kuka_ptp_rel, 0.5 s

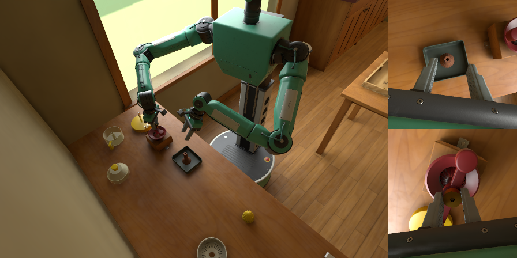R joints 64 50 -77 103 72 -87 120, 563 -268 151, 0 0 -100, 93 37 -1, 27. L joints 59 20 -70 112 -138 89 49, 553 -35 230, 41 -24 -88, -50 -86 0, 46. Torso joints 784. Base. Camera 1056 524 1126, -47 -46 -76, -63 77 -8

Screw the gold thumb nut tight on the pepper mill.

R: PTP_REL {A1 0.04, A2 -0.01, A3 -0.02, A4 0.17, A5 -0.09, A6 -0.11, A7 0.18}
R: GRIP(41.8)
L: PTP_REL {A1 0.00, A2 -0.01, A3 -0.01, A4 0.06, A5 -0.02, A6 0.04, A7 0.05}
